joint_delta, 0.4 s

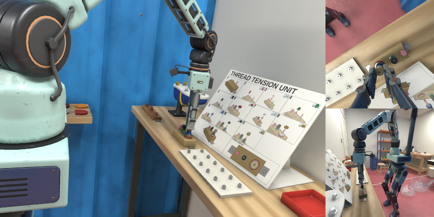R joints -46 50 -18 78 17 54 41, 516 347 84, 1 1 -100, 28 96 1, 19. Torso joints 423. Base. Camera 84 -463 372, 36 90 -27, 93 -33 12

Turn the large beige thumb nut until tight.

R429525385500609523950496 B500500500
